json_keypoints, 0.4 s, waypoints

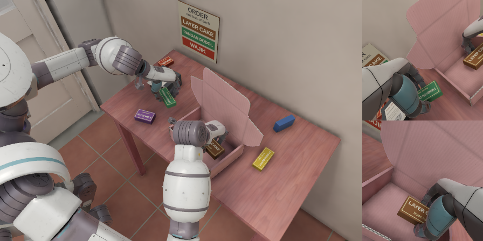R 674 -269 74, 0 1 -100, 100 8 0, 49, tips 22 21 153, 30 90 155, 6 90 154. L 641 -14 156, 0 0 -100, -99 14 0, 37, tips 22 -28 153, 30 -85 154, 6 -85 155. Base. Camera 327 -661 964, 29 51 -81, 83 -56 -6
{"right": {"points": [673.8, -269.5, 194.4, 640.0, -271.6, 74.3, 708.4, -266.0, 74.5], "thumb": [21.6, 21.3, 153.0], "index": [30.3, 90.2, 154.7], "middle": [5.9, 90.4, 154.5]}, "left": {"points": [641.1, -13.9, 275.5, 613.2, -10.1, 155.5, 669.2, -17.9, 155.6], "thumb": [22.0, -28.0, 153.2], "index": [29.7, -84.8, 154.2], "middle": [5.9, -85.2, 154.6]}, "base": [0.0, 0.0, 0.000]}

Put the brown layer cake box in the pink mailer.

{"right": {"points": [673.4, -269.8, 147.7, 647.4, -271.3, 27.5, 700.9, -267.0, 27.9], "thumb": [22.3, 33.9, 151.3], "index": [30.1, 83.2, 153.5], "middle": [6.0, 85.5, 153.4]}, "left": {"points": [641.0, -13.7, 276.2, 620.3, -11.0, 156.2, 661.9, -16.8, 156.3], "thumb": [22.7, -39.3, 151.1], "index": [29.6, -77.8, 152.6], "middle": [5.8, -80.3, 153.5]}, "base": [-0.1, -0.1, 0.000]}
